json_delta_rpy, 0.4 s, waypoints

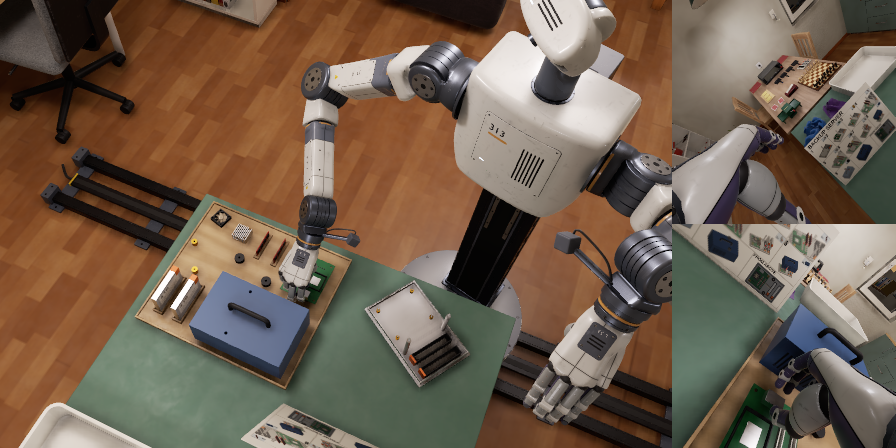R 457 -278 51, 7 1 -100, 97 23 7, 22, tips 15 28 124, 24 65 125, 6 65 125, -10 41 66, -22 39 59. L 522 259 603, 0 0 -100, -100 0 0, 96, tips 15 12 123, 21 -106 124, 4 -106 125, -13 -107 122, -28 -104 102. Base. Camera 954 171 1487, -42 -30 -86, -62 79 3

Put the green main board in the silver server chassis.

{"right": {"position": {"x": -0.2, "y": -0.2, "z": -11.7}, "rotation": {"roll": 0.2, "pitch": 0.0, "yaw": 0.3}, "grip": 0.14, "thumb": {"thumb_x": 0.0, "thumb_y": 4.0, "thumb_z": 0.0}, "index": {"index_x": 0.0, "index_y": -5.0, "index_z": 0.0}, "middle": {"middle_x": 0.0, "middle_y": -5.0, "middle_z": 0.0}, "ring": {"ring_x": 0.0, "ring_y": 0.1, "ring_z": -0.1}, "little": {"little_x": 0.2, "little_y": 0.0, "little_z": -0.1}}, "left": {"position": {"x": 0.0, "y": 0.0, "z": 0.1}}, "base": {"forward": 0.0, "left": -0.2, "turn_left": 0.0}}
